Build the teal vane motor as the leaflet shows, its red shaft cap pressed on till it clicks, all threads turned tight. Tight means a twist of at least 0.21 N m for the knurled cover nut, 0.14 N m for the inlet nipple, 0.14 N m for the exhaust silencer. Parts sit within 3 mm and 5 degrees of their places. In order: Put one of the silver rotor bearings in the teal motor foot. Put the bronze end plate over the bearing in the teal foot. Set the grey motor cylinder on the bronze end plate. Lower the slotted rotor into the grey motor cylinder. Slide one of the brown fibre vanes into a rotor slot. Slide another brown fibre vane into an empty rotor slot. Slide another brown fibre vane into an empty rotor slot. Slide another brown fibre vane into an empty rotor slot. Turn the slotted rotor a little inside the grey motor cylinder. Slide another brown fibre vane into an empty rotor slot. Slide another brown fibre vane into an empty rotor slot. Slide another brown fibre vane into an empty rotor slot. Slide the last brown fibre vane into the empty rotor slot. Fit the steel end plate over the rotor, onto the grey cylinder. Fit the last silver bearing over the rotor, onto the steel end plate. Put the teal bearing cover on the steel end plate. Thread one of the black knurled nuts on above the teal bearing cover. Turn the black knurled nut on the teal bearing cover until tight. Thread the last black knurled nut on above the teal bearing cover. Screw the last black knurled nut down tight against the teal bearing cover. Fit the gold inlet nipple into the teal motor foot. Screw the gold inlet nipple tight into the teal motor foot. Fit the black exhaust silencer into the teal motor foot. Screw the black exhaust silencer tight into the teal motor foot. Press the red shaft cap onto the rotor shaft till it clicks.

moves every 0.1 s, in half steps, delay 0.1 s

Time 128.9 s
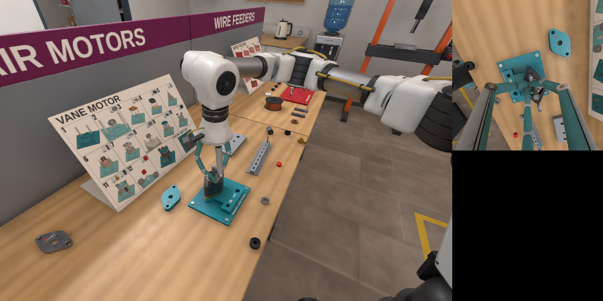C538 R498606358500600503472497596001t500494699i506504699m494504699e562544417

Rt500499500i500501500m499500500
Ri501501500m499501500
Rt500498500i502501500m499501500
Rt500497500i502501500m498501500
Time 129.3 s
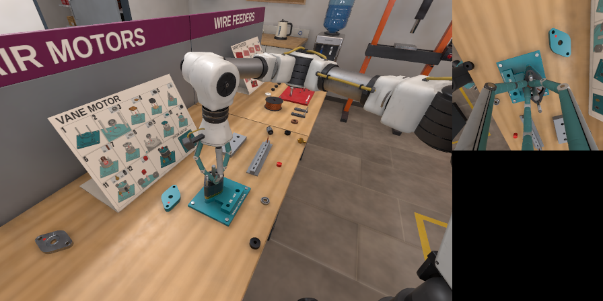C538 R498607358500600503472497596004t500493699i507505699m492504700e562544417

Rt500494500i505503500m495503500
Rt500494500m495503500
Rt500495500i504502500
Rm498501500
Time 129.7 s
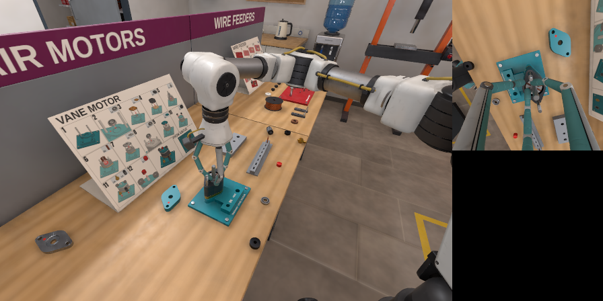C538 R498607358500600503472497596016t500486699i512508699m487507700e562544417

hold
hold
R501468496e501484503
R501438496t500502500i498499500m502499500
R503418499t500503499i496498499m504497498
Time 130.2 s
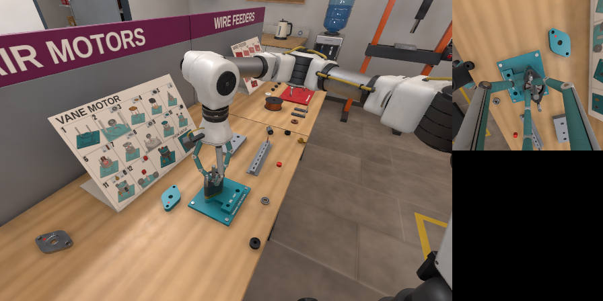C538 R498605358500600503472497596019t500484699i514508699m486508700e562544417

R510416508500502500500t500505499i494496498m507496498
R534432541500508500500t500500501i500499500m501500500
R559448580499516502500t500503499i496497499m504498499
R584468611497524501500t500498501i503502502m497502502
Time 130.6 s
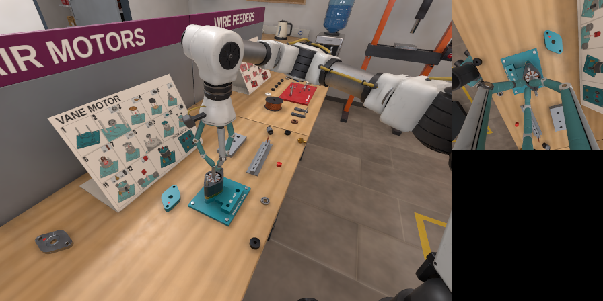C538 R500593361500600503474497597010t500487699i510505698m491505698e563539418

R595480628497530501500m497501501
R599492634498534499500t500498501i503502501
R599500634499538497500
R599508634499542497500
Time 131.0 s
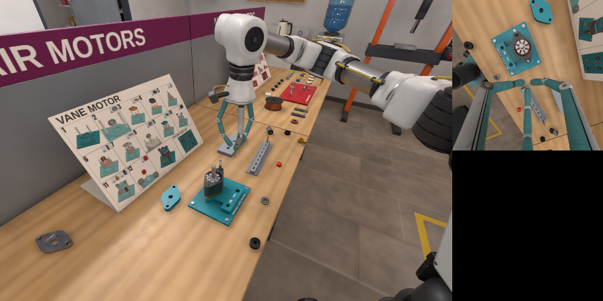C538 R514590382499600501490499599014t500487700i512507700m488506699e583540428

R600514632500546500500
R598518631500546500500
R598522631500546500500
R598530631500542500500e643504496
